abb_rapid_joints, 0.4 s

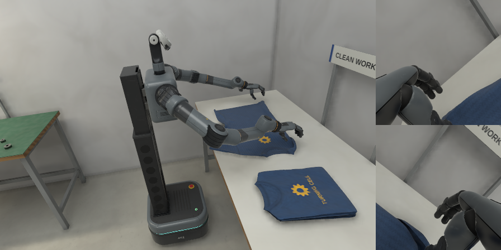R joints 42 57 -63 84 -2 -32 87, 733 -257 887, 43 1 -90, 90 1 43, 52, tips 17 12 124, 27 81 124, 6 81 125, -16 81 121. L joints 48 51 -57 46 -59 10 134, 790 331 885, 43 -7 -90, -89 14 -43, 52, tips 17 -12 124, 27 -81 125, 6 -81 125, -16 -81 121. Torso joints 662. Base. Camera 75 -1249 1655, 7 86 -51, 98 -14 -11
T_ROB_R: MoveAbsJ [41.7,56.8,-63.3,83.7,-2.0,-31.6,86.5], vmax, fine, tool0;
T_ROB_R: g_MoveTo 52.3;
T_ROB_R: Set_thumb [16.6,12.4,123.6];
T_ROB_R: Set_index [26.7,81.1,124.3];
T_ROB_R: Set_middle [5.6,81.2,124.9];
T_ROB_R: Set_ring [-15.7,81.3,121.3];
T_ROB_L: MoveAbsJ [47.9,50.6,-57.5,46.2,-58.7,9.8,134.4], vmax, fine, tool0;
T_ROB_L: g_MoveTo 52.4;
T_ROB_L: Set_thumb [16.9,-12.2,124.0];
T_ROB_L: Set_index [26.7,-81.1,124.9];
T_ROB_L: Set_middle [5.6,-81.1,124.6];
T_ROB_L: Set_ring [-15.7,-81.1,120.9];
Set_torso [662.0];
Set_base [0.0,0.0,0.0];

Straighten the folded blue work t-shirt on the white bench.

T_ROB_R: MoveAbsJ [43.8,63.9,-65.6,93.6,8.3,-35.7,82.0], vmax, fine, tool0;
T_ROB_R: g_MoveTo 52.1;
T_ROB_R: Set_thumb [16.8,12.0,123.2];
T_ROB_R: Set_index [27.1,80.9,124.6];
T_ROB_R: Set_middle [5.6,81.1,125.5];
T_ROB_R: Set_ring [-16.0,81.5,121.4];
T_ROB_L: MoveAbsJ [60.2,63.8,-81.4,59.3,-66.2,6.8,162.9], vmax, fine, tool0;
T_ROB_L: Set_thumb [17.0,-11.7,123.5];
T_ROB_L: Set_index [26.7,-80.7,125.2];
T_ROB_L: Set_middle [5.6,-81.7,124.7];
T_ROB_L: Set_ring [-16.1,-81.6,120.8];
